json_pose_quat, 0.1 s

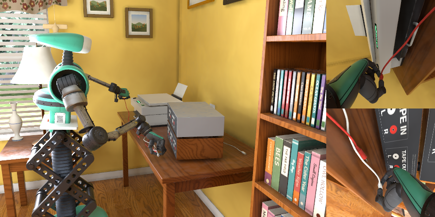R 480 -270 786, -13 -61 -79, 99 -5 -12, 1, tips 18 35 106, 19 57 108, 6 45 63, -10 42 56, -22 42 51. L 468 678 939, 4 82 -57, -100 4 -2, 1, tips 18 -34 107, 19 -56 108, 6 -45 63, -10 -43 56, -22 -42 51. Base. Camera 47 -1669 1380, 30 93 -22, 95 -31 0
{"right": {"position": [0.480, -0.270, 0.786], "rotation": [0.181, 0.671, 0.666, -0.273], "gripper": 0.001, "thumb": [0.018, 0.035, 0.106], "index": [0.019, 0.057, 0.108], "middle": [0.006, 0.045, 0.063], "ring": [-0.010, 0.042, 0.056], "little": [-0.022, 0.042, 0.051]}, "left": {"position": [0.468, 0.678, 0.939], "rotation": [0.339, -0.618, 0.636, 0.314], "gripper": 0.001, "thumb": [0.018, -0.034, 0.107], "index": [0.019, -0.056, 0.108], "middle": [0.006, -0.045, 0.063], "ring": [-0.010, -0.043, 0.056], "little": [-0.022, -0.042, 0.051]}, "base": [0.000, 0.000, 0.000]}

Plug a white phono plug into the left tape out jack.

{"right": {"position": [0.481, -0.268, 0.792], "rotation": [0.134, 0.641, 0.718, -0.237], "gripper": 0.000, "thumb": [0.018, 0.039, 0.104], "index": [0.020, 0.053, 0.105], "ring": [-0.010, 0.043, 0.056], "little": [-0.021, 0.041, 0.051]}, "left": {"position": [0.480, 0.653, 0.990], "rotation": [0.355, -0.612, 0.624, 0.333], "gripper": 0.000, "thumb": [0.019, -0.044, 0.102], "index": [0.020, -0.047, 0.102], "middle": [0.006, -0.044, 0.063], "little": [-0.021, -0.041, 0.051]}}
